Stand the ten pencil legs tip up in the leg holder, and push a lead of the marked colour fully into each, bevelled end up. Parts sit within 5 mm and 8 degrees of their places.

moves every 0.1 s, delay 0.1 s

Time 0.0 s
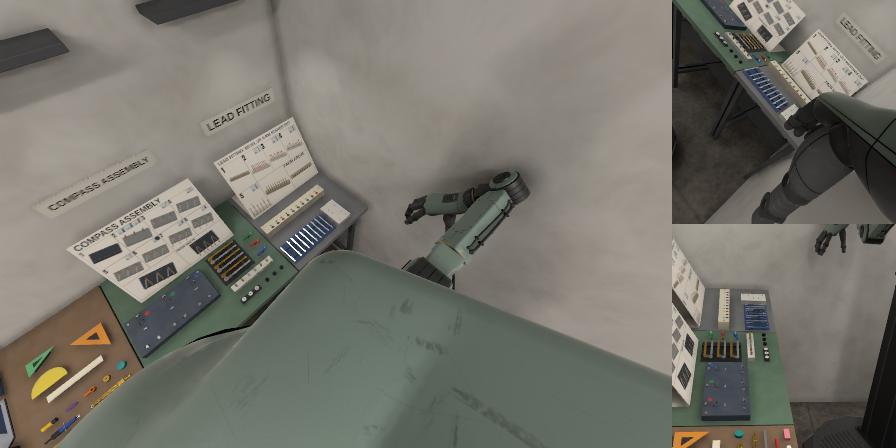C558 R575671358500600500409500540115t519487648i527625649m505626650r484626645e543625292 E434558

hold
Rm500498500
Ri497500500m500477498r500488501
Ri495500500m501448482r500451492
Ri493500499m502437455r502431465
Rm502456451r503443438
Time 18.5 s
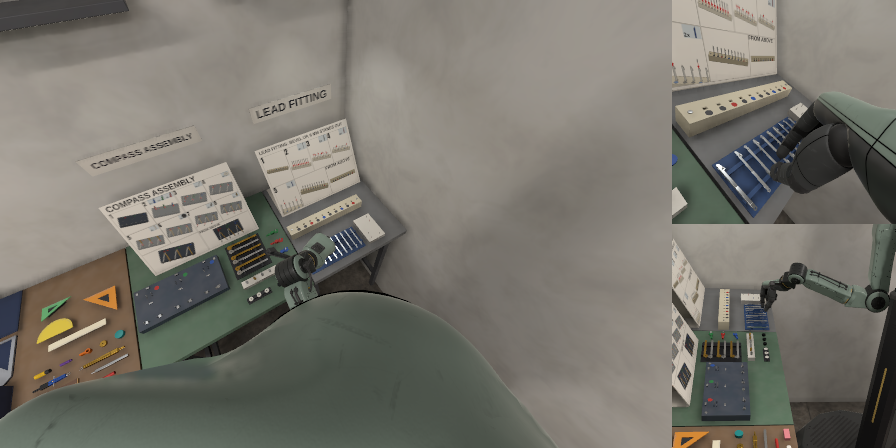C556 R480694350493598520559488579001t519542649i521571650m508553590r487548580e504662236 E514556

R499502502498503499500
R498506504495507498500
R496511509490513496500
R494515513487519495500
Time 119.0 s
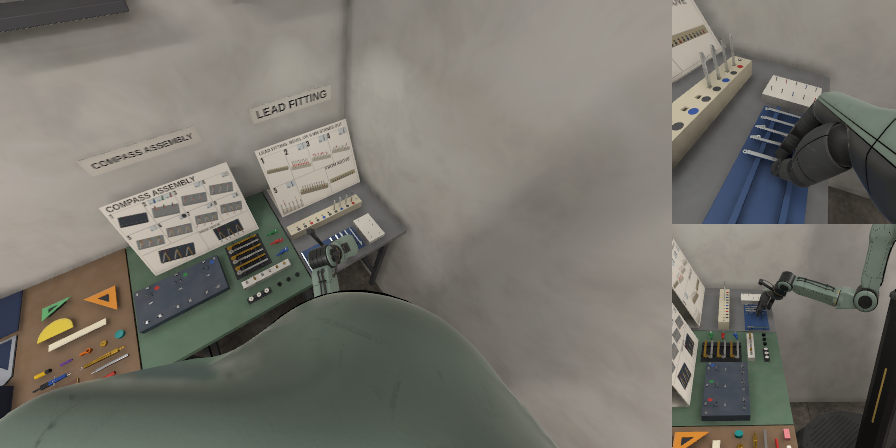C556 R498713367476591534588506546000t519546649i522567651m508552590r487549580e500662245 E514556

Rt501511495i502490495m500499496r500500496
R500502500t501511496m500500496
R499497499t501512496m500500496r500500497
R498490500500498499500t501510497m500500496r500500497
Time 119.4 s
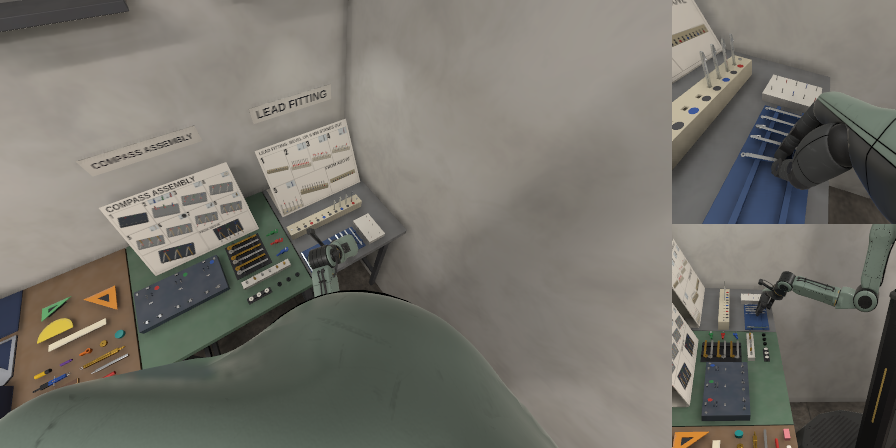C556 R498714367476591533588506547000t519547648i522566650m508552586r487549576e500662245 E514556

R496483501501493497500t502508498i501492497m500500496r500500497
R494482502502486494500t501504499i500494498m500500496r500501497
R490484503504479491500t501503500i500495499r500501497
R488485504505474488500t501504499m500501499r500501498
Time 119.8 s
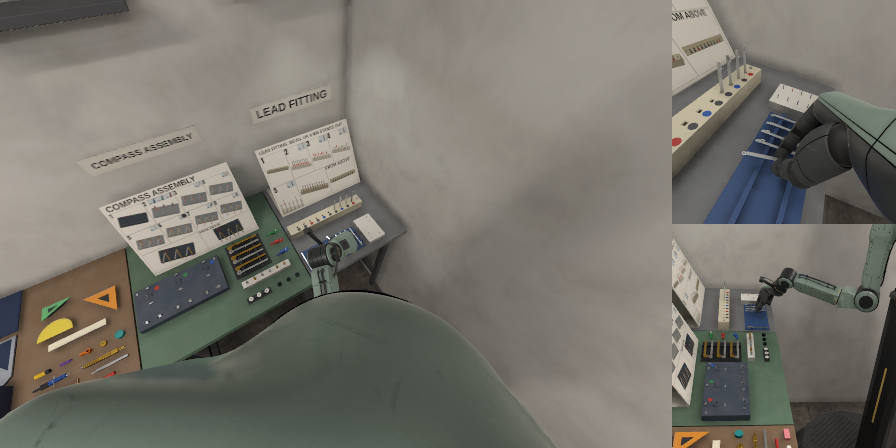C556 R497708367477592532583501556000t519547648i522567650m508552581r487549572e500662244 E514556

R486485504505472487500t501506498i501493498m500501499
R486485504505472488500t501507498m500501499r500501499
R487486504506473489500t502507498i502491497m500501498r500501498
R488487503506475490500t502509497i502490496m500501498
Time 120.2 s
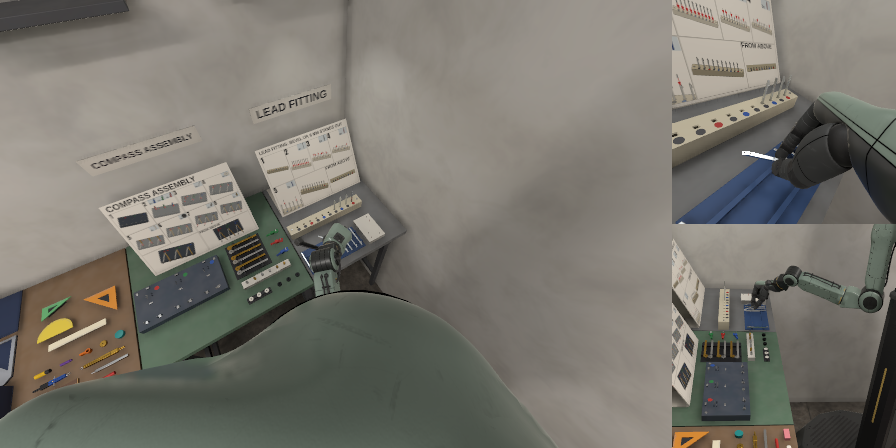C556 R491701369482594530552484584000t519547648i522567651m508553579r487550570e501662240 E514556

R490490502506477491500m500500498r500501498
R491492502506478493500
R491493502505479494500i501490497m500500499
R492494502505479494500
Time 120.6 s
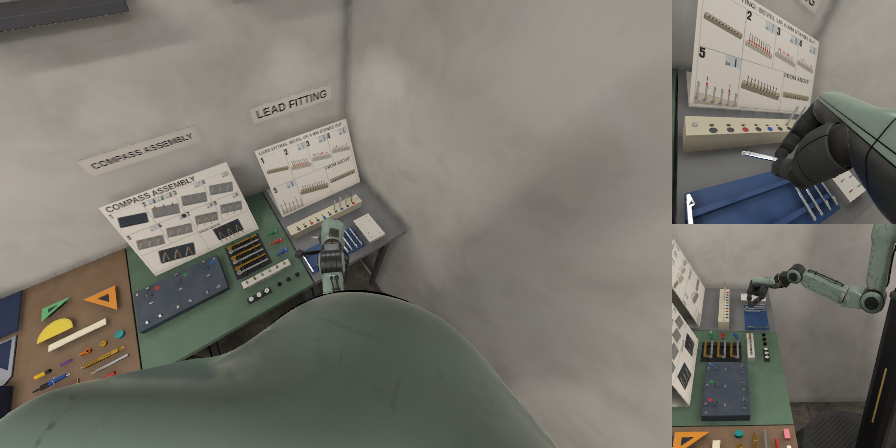C556 R486697370485594532515471594000t520547648i522566650m508554577r487552568e501662238 E514556

R492495502506479495500
R492496501506479495500
R493496501506479495500
R493496501506478495500
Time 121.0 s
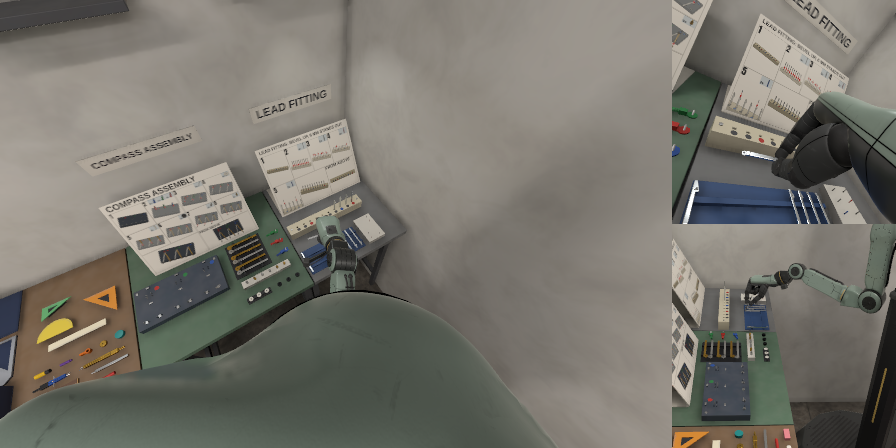C556 R482694371483592534482463591000t520547648i522566650m508554576r487552568e500662239 E514556

R492495502507477494500
R491495502508475494500
R490496501509473493500
R490496501511473492500
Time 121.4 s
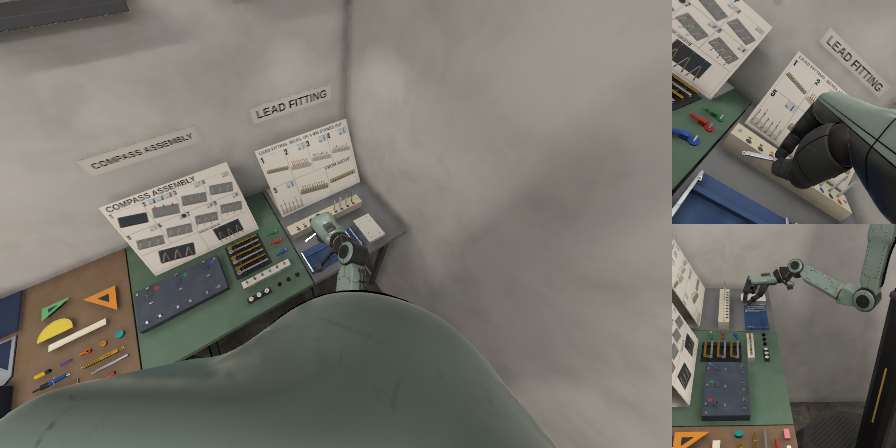C556 R479692372479590538449457574000t520547648i522566650m508554576r487552568e500662245 E514556

R490497501514473492500
R490500499517474492500
R491502498518476492500
R492502499520477492500
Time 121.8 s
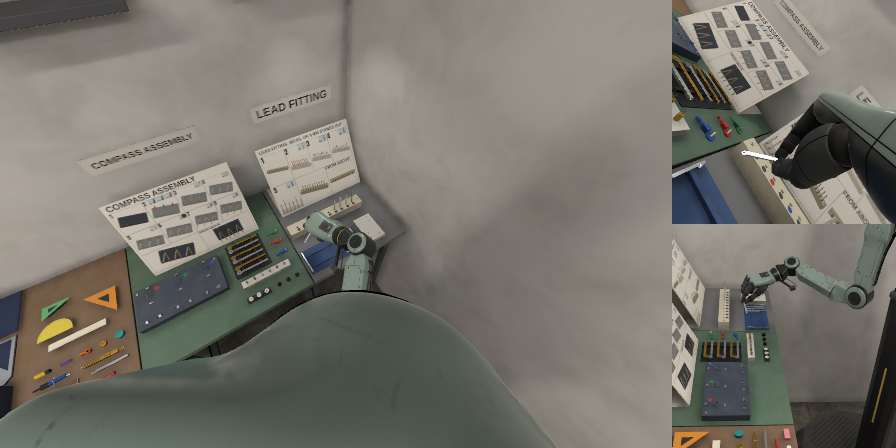C556 R474690372473584548420453537000t520547648i522566650m508554576r487552568e502662253 E514556

R492502499521477492500
R492502499520477492500
R491503501520477492500
R488503508522479492500
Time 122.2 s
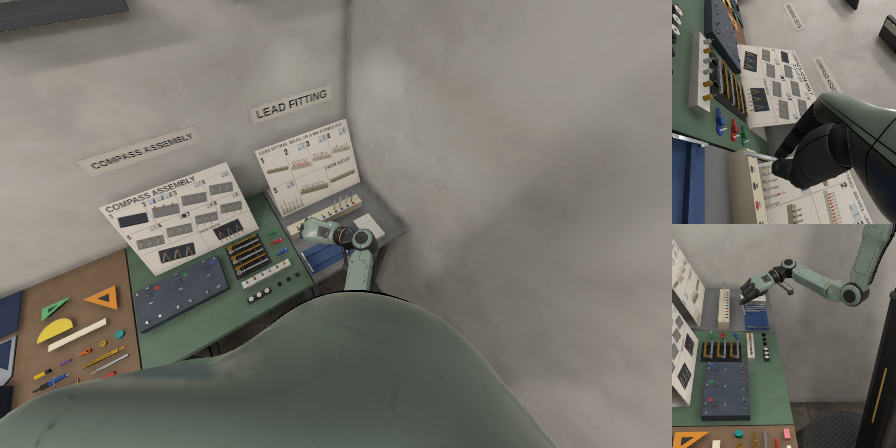C556 R470690372464570561409459493000t520547648i522566650m508554576r487552568e503661259 E514556

R484503517524481493500
R481503526524485495500
R481504531522490496500
R486506524515495498500
